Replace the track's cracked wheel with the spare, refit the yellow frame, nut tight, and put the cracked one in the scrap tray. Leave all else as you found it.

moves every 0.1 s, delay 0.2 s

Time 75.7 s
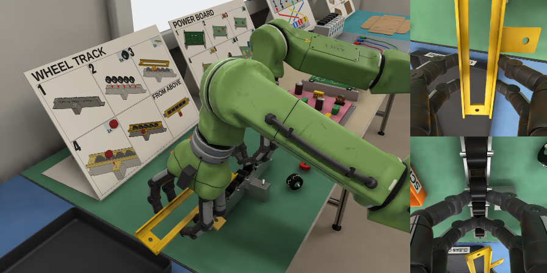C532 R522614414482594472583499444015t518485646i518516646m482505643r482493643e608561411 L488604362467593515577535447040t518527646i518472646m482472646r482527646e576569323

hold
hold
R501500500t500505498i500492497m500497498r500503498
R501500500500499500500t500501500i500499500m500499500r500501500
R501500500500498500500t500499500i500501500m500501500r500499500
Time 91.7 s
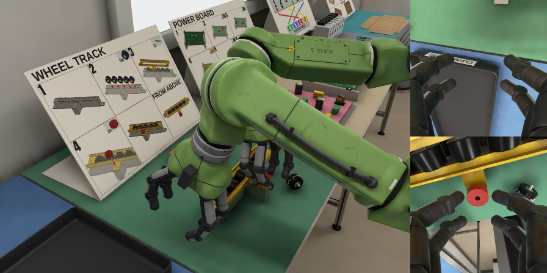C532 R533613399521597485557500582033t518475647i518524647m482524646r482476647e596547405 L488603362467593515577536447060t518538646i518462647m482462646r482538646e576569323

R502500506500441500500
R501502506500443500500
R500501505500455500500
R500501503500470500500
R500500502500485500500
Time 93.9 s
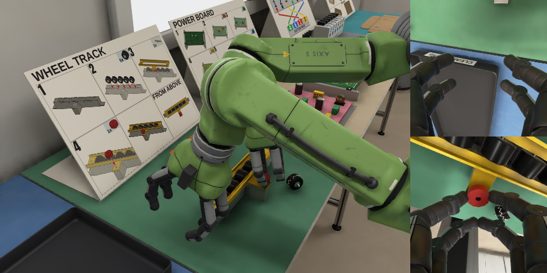C532 R533614399523597488547500588021t518482646i518519646m482505642r482493643e595546404 L488603362467593515577536447060t518538646i518462647m482462646r482538646e576569323

R496499496500559500500
R496499497500559501500
R495499499500559501500
R495499500500560500500
R495499501500560500500e523513498
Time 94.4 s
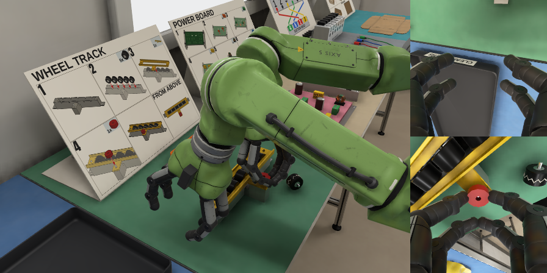C532 R530614397503597474599500512021t518482646i518519646m482505643r482493643e605557406 L488603362467593515577536447060t518538646i518462647m482462646r482538646e576569323

R495499502500559500500
R496499504500559500500
R497499505500560500500
R498499506500560500500
R499499506500559500500
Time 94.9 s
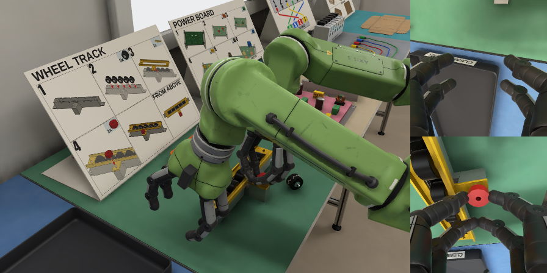C532 R526614399479597485557500418021t518482646i518519646m482505643r482493643e616563404 L488603362467593515577536447060t518538646i518462647m482462646r482538646e576569323

R501499506500560500500
R502499506500560500500
R503499506500559500500
R504499506500559500500
R505499505500560500500
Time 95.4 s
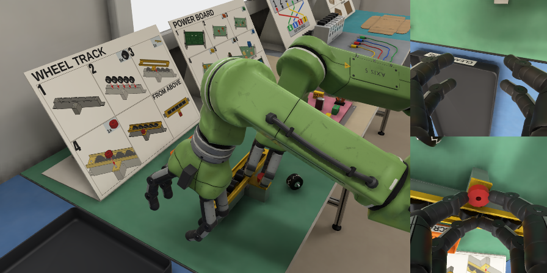C532 R526614403477597511455500411021t518482646i518519646m482505643r482493643e617565401 L488603362467593515577536447060t518538646i518462647m482462646r482538646e576569323

R506499504500560500500
R507499502500559500500
R507499501500559500500
R507499500500559500500
R507499499500557500500
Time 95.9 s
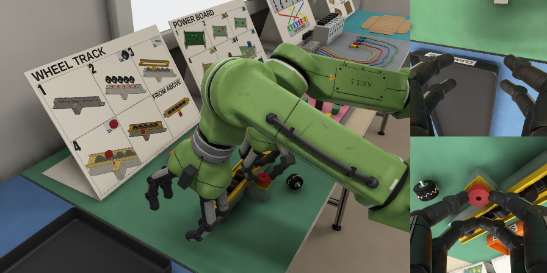C532 R529614405499597526400500497021t518482646i518519646m482505643r482493643e606562398 L488603362467593515577536447060t518538646i518462647m482462646r482538646e576569323

R505499499500545500500
R504499499500530500500
R503499500500516500500
hold
R501499500
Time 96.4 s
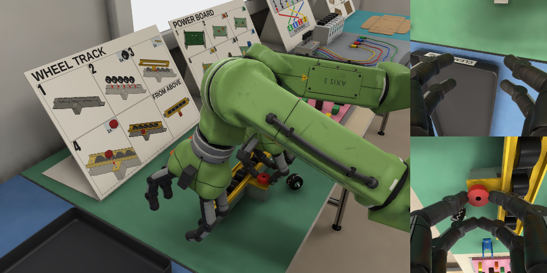C532 R532614404516596521422500563021t518482646i518519646m482505643r482493643e599559398 L488603362467593515577536447060t518538646i518462647m482462646r482538646e576569323

hold
Rt500509497i499488496m500496499r500504499
R501499501499499500500t500503499i500496499m500499500r500501500
R501499501499497500500t500499500i500501500m500501500r500499500
R500499501500490500500t500499500i500501500r500499500
R499498501500480500500t500499500i500502500m500502500r500498500
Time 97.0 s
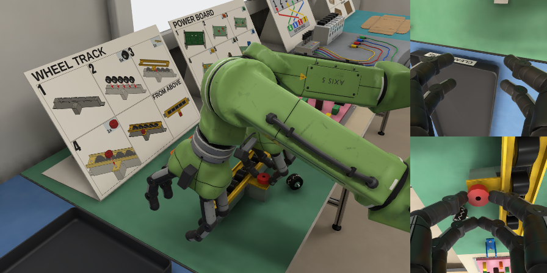C532 R532614404516597520421501562023t518480647i518519646m482506643r482492643e599559399 L488603362467593515577536447060t518538646i518462647m482462646r482538646e576569323

R498497502500464500500t500498500i500502500m500503500r500497500
R496497502500449501500t500495500i500506500m500508501r500492501
R495498501500442501500t500495499m500513502r500489502
R495499499500441500500t500498500i500503500m500513503r500489503
R495499498500442500500i500499500m500510502r500492502
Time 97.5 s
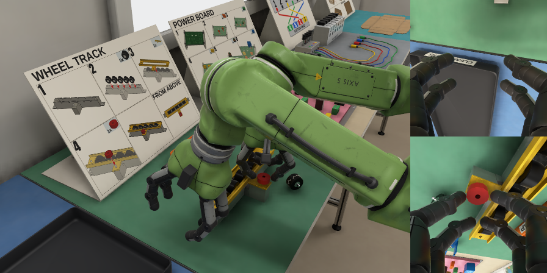C532 R529613405499597526400500496033t518475647i518525646m482513644r482485644e606562398 L488603362467593515577536447060t518538646i518462647m482462646r482538646e576569323

R496499497500442500500i500499500m500506501r500495501
R497499496500441500500i500499500m500504501r500497501e520502506 Le499501500
R498500495500441501500e516500506
R499500494500441501500
R499499494500441501500
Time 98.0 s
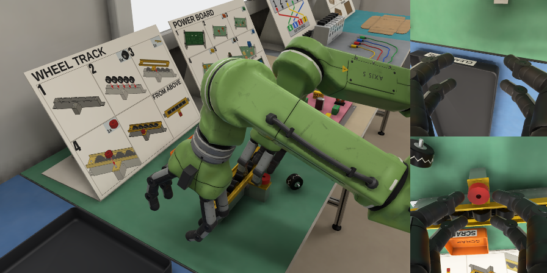C532 R526613403477597511456500410033t518475647i518525646m482524646r482476646e617565401 L488604362467593515577536447060t518538646i518462647m482462646r482538646e576569323

R501499494500441500500
R502499494500441500500
R504500495500441500500
R504499495500441500500
R506499496500441500500
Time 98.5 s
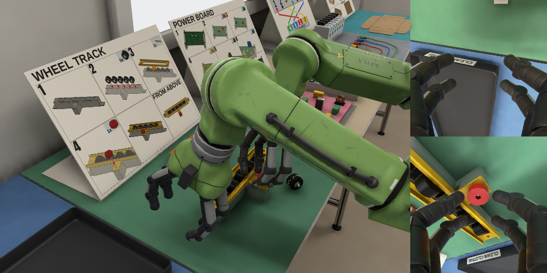C532 R526613399479597485558500418033t518475647i518525646m482524647r482476647e616563404 L488603362467593515577536447060t518538646i518462647m482462646r482538646e576569323

R507499497500441500500
R507499498500441500500
R507498499500441500500
R507499501500441500500
R507499502500440500500
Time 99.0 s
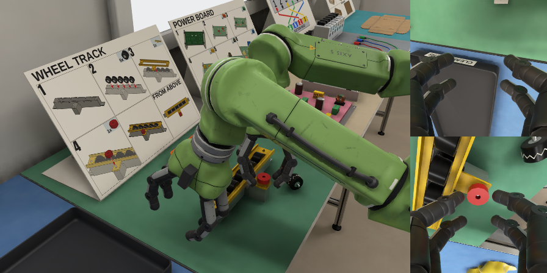C532 R530613397503597474599500511033t518475647i518525646m482524647r482476647e605556406 L488603362467593515577536447060t518538646i518462647m482462646r482538646e576569323

R506499504500440500500
R505499504500441500500
R504499505500441500500
R504499506500441500500
R502499506500441500500e494483491 Le499500500
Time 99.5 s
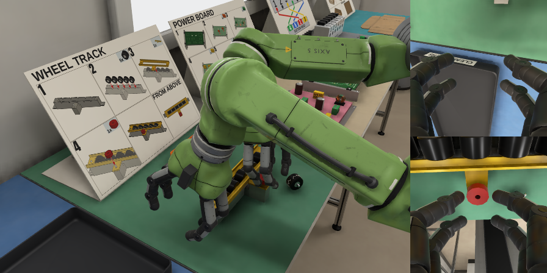C532 R533613400525596490537500593033t518475647i518525646m482524647r482476647e595546404 L488603362467593515577536447060t518538646i518462647m482462646r482538646e576569323

R501501506500443500500e498487491 Le498500500
R500501505500455500500
R500501503500470500500
R500500501500484500500
hold
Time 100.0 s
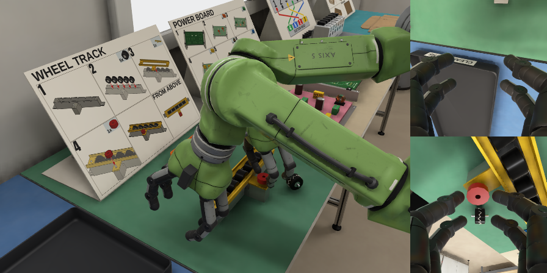C532 R533614403523596512453500588033t518475647i518525646m482524647r482476647e595540400 L488603362467593515577536447060t518538646i518462647m482462646r482538646e576569323

hold
hold
R501500500500501501500t500506500i500495500m500495500r500505500
R501500500500502501500i500490500
R501500500500502500500t500506500i500495500m500495500r500505500
R501499500500503500500t500501500i500495500m500495500r500505500
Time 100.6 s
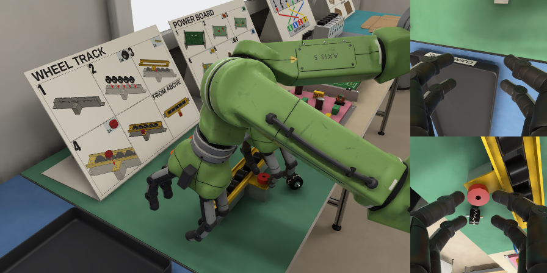C532 R533614403522597513449500586028t518478647i518523646m482522647r482478647e595541399 L488603362467593515577536447060t518538646i518462647m482462646r482538646e576569323

R502500500500508500500i500501500m500495500r500505500
R502500499500516500500t500505498i500494498m500496499r500504499
R502500497500532500500t500510496i500488496m500491496r500509496
R501499495500549501500t500514495i500481493m500487494r500514494
R500499494500558501500m500488495
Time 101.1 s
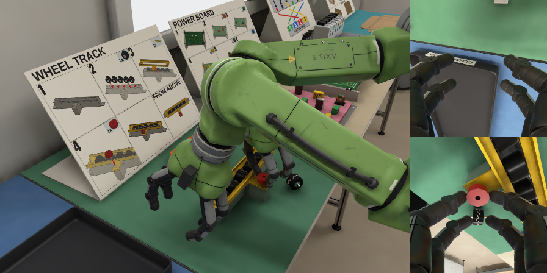C532 R533614403525596509465500594024t518480647i518520647m482515646r482485646e594541401 L488603362467593515577536447060t518538646i518462647m482462646r482538646e576569323

R499499494500559500500t501514495
R498499495499559500500i500482493r500504498
R497499496500560501500
R496499497500560501500
R495499498500559500500
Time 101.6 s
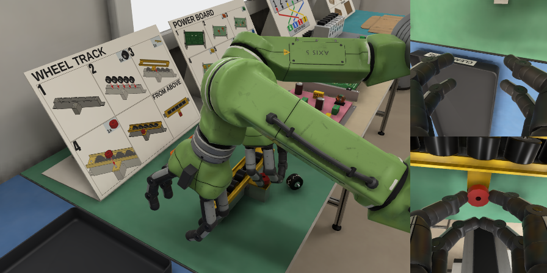C532 R533614399521596483563500577022t518481647i518519647m482506642r482494642e598550405 L488603362467593515577536447060t518538646i518462647m482462646r482538646e576569323

R494499499500559500500
R494499501500560501500
R495499502500560501500
R495499503500560501500
R496499504500559500500
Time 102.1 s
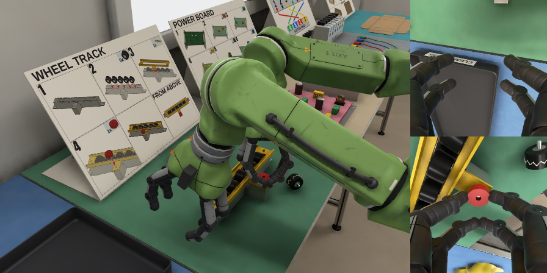C532 R528614397493597475595500470022t519481647i518519647m482506642r482494642e610560405 L488603362467593515577536447060t518538646i518462647m482462646r482538646e576569323

R497499505500559500500
R498499506501559500500
R499499507501560501500
R501499507501560501500
R502499507500560500500
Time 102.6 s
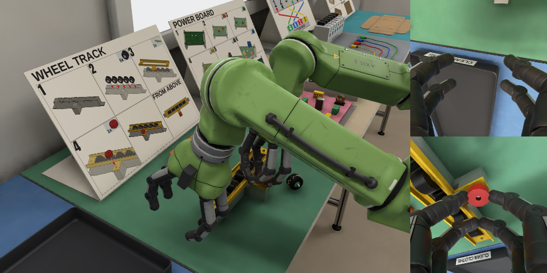C532 R526614400476597492530500405022t519482647i518519647m482506642r482494642e618565403 L488603362467593515577536447060t518538646i518462647m482462646r482538646e576569323

R503499506500559500500
R504499506500559500500
R505499505500559500500
R506499504500560500500
R507499502500560500500
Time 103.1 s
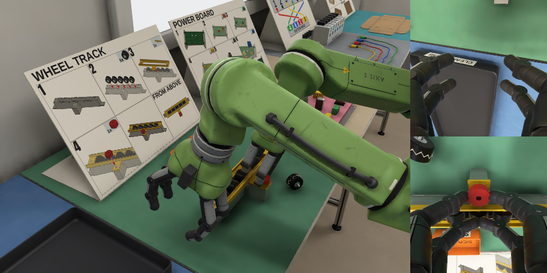C532 R527614405484597520422500437022t519482647i518519647m482506642r482494642e613565400 L488603362467593515577536447060t518538646i518462647m482462646r482538646e576569323

R507499501500559500500
R507499500500559500500
R507499499500557500500t499512496i501481493
R505499498500545500500
R503499499500530500500
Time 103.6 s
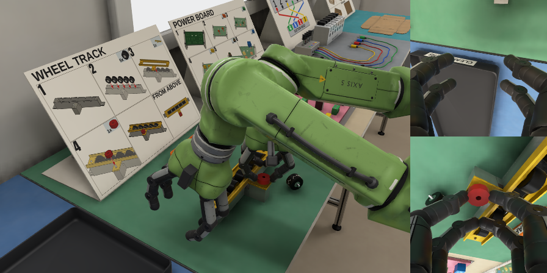C532 R531614405507597525404500529021t519482647i518519647m482506642r482494642e602561398 L488603362467593515577536447060t518538646i518462647m482462646r482538646e576569323

R502499500500516500500
hold
hold
R501499500500499500500t500510496i501486495m500497499r500503499
R501499500500496500500t500503499i500495499m500499500r500501500
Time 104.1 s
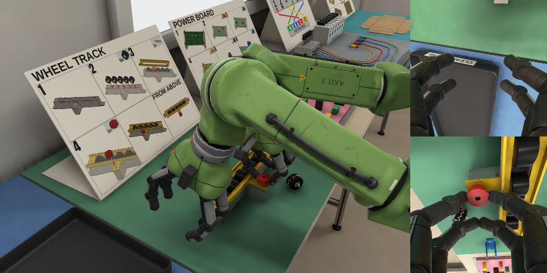C532 R532614404517596521422500563022t518481647i518519647m482506642r482494642e598560398 L488603362467593515577536447060t518538646i518462647m482462646r482538646e576569323

R500499501500489500500t500499500i500501500m500501500r500499500
R499498501499480500500t500499500i500501500m500501500r500499500
R498497502499464500500t500498500i500502500m500502500r500498500e512501499 Le499500501
R496497502500450501500t500498500i500502500m500503500r500497500
R496498501500443501500t500495500i500506500m500509501r500491501 L501499500
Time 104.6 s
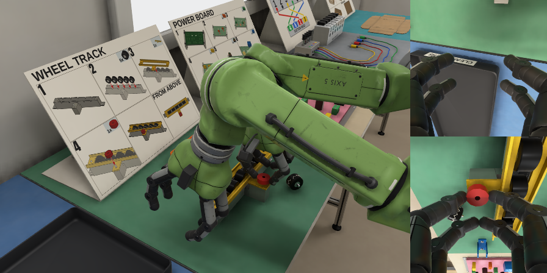C532 R531614405512597523410501544025t518479647i518520647m482508643r482492643e601560398 L488604362467593515577536447060t518538646i518462647m482462646r482538646e576569323

R495498499500441500500i500504500m500512503r500488503
R495499498501441500500t500498499m500512503r500488503
R495500497500442500500m500509503r500491503
R496500496500442500500
R497499495500441500500t500501500m500503501r500497501
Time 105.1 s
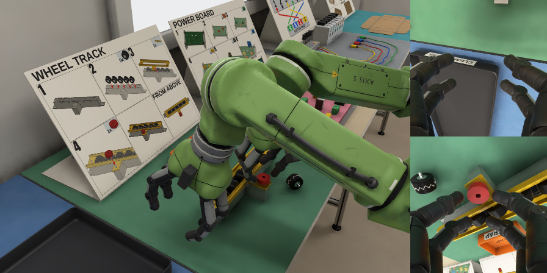C532 R527613405486597522417500445034t518474647i518525647m482520645r482480645e613564399 L488603362467593515577536447060t518538646i518462647m482462646r482538646e576569323

R499499494500441500500r500498500
R500499494500441501500
R502499494500441501500m500501500
R503500494500441500500
R503499495500441500500
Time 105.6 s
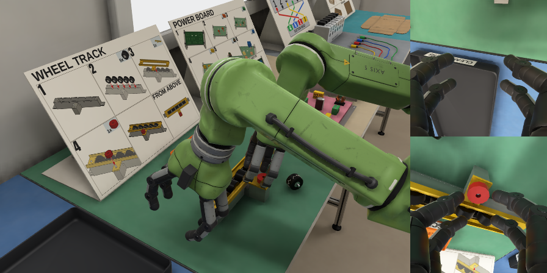C532 R526613401474597498508500400033t518476647i518525647m482524647r482476646e618565403 L488603362467593515577536447060t518538646i518462647m482462646r482538646e576569323

R504499495500441500500
R506499496500441500500
R507500497500441500500
R507499498500441500500
R507499499500441500500e474478502 Le500500500
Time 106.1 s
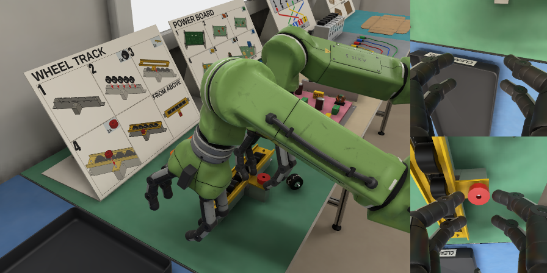C532 R528613398489597476591500459033t518476647i518525647m482525647r482476646e610560405 L488604362467593515577536447060t518538646i518462647m482462646r482538646e576569323

R507499501500441500500
R507498502500441500500
R506498503500441500500
R505499504500441500500
R505499505501441500500
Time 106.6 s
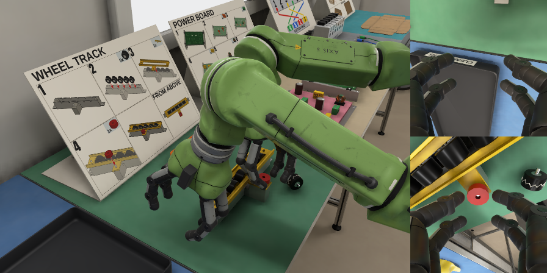C532 R532613398516596479580500561033t518476647i518525647m482525647r482476646e598549405 L488603362467593515577536447060t518538646i518462647m482462646r482538646e576569323

R504499506501441500500
R502500506500441500500
R501501506500443500500
R500501505500455500500
R500501503500469500500
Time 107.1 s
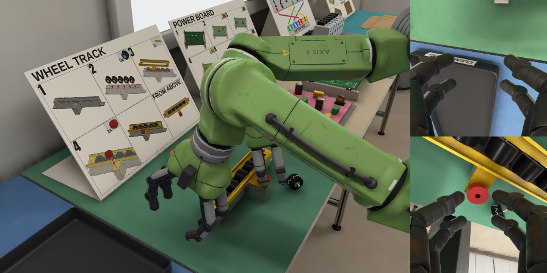C532 R533613402526596504485500599033t518476647i518525647m482525647r482476646e594541401 L488604362467593515577536447060t518538646i518462647m482462646r482538646e576569323

R500500502500484500500
hold
hold
hold
R501500500500501500500t500505500i500494499m500495500r500505500
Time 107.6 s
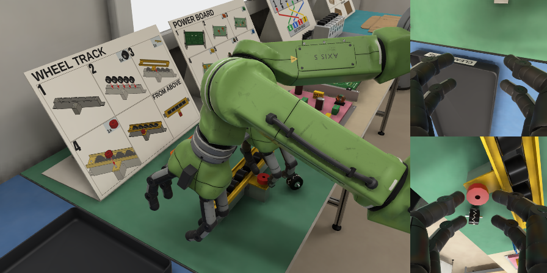C532 R533614403523596513449500586033t518476647i518525647m482525647r482476646e595540399 L488604362467593515577536447060t518538646i518462647m482462646r482538646e576569323

R501501499500502500500r500510500
Rt500505500i500494500m500495500r500504500
R502500500500503501500i500495500m500495500r500505500
R502499500500508501500t501500500i500501500m500495500r500503500
R502500499500516500500t501503499i500497499m500498499r500502499
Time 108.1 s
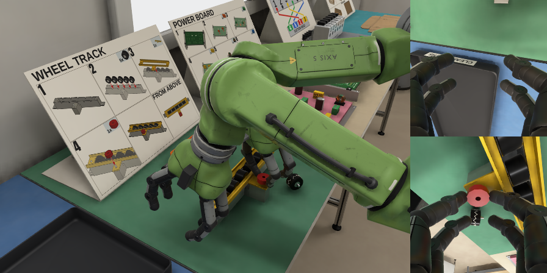C532 R533614403523597513451500587024t518480647i518520647m482519647r482482646e595541400 L488604362467593515577536447060t518538646i518462647m482462646r482538646e576569323

R502500496500532500500t500507498i500491497m500493497r500508497
R501500494500549500500t500511496i500484495m500488495r500513495
R501499494500558500500t500512496i500482494m500487495r500514495
R500499494500559501500t500512495i500482493m500490496
R499499495500559501500t500513496
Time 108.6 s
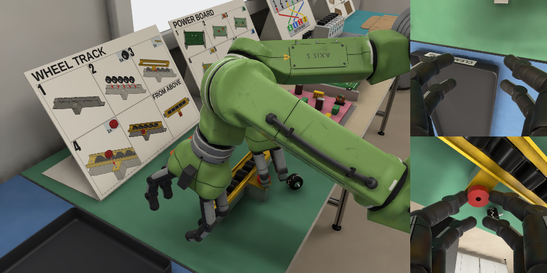C532 R533615401526596496515500599021t518481646i518518646m482508643r482494643e594544402 L488604362467593515577536447060t518538646i518462647m482462646r482538646e576569323

R497499495499559500500
R496499496499560500500m500495498
R496499497500560500500
R495500498500559500500
R495500500500559500500
